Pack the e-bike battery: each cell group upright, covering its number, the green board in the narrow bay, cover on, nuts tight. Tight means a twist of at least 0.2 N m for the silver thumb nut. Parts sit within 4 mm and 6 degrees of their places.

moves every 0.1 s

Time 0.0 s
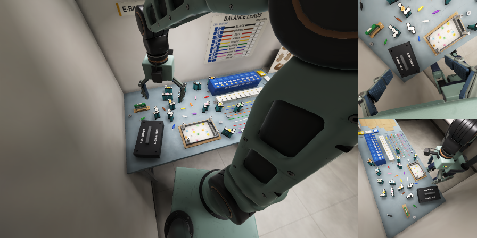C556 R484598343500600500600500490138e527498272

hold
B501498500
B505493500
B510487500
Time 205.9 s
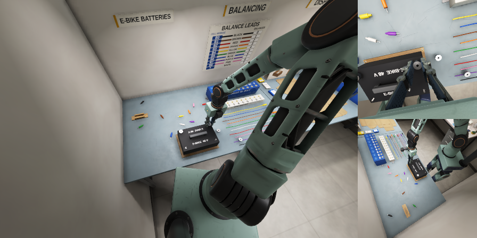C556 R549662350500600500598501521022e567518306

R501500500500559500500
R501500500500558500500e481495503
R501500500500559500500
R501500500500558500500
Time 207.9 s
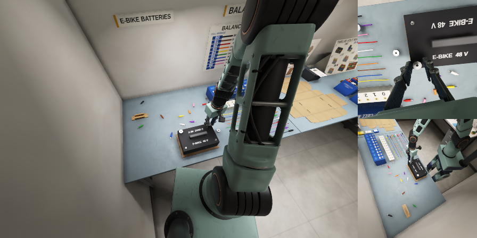C556 R549662349500600500412500453033e539514309

R501500500500454500500
R501500500500446500500
R501500501500443500500e521501498
R501500501500442500500
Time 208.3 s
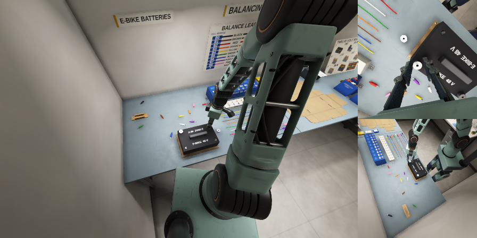C556 R549662350500600500474500403033e546514309

R501500501500442500500
R500500501500442500500
R500500500500442500500e522503498
R500501500500442500500
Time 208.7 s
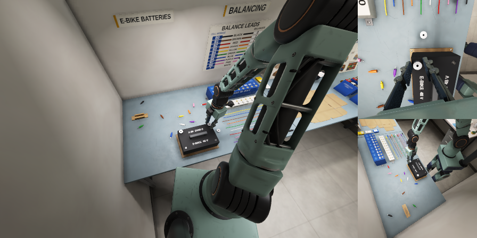C556 R550662350500600500559500419033e554515308

R500501500500442500500
R499500501500442500500
R499500500500442499500e522506497
R499500500500441499500
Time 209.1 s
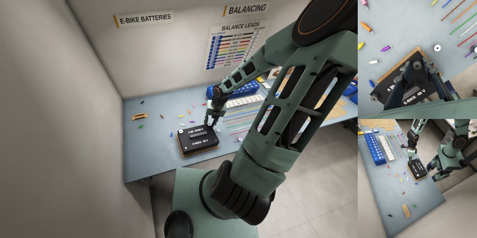C556 R549662350500600500599500483033e564517307

R499500500499442500500
R499500500499442500500
R500500500500442500500
R500500499500442500500
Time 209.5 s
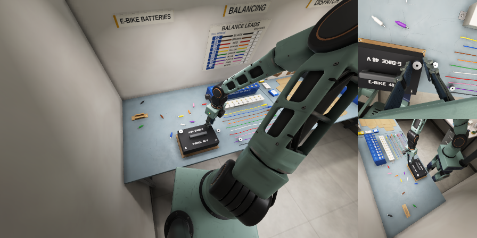C556 R549662350500600500575500566033e573520305

R499500499500442500500e524512496
R500501499500442500500
R500501499500442500500
R500500499500442500500
